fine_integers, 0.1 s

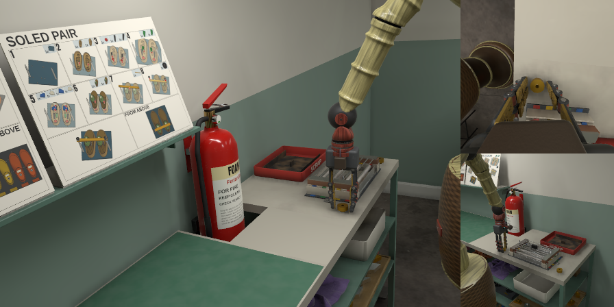R 475 -28 28, 1 0 -100, 99 -17 1, 45. Base. Camera 462 1263 645, 25 -91 -32, -97 -23 -9
47471,-2798,2836,23970,20230,91,4461,0,0,0

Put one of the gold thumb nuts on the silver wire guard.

47477,-2770,2493,23968,20230,84,4461,20,17,1
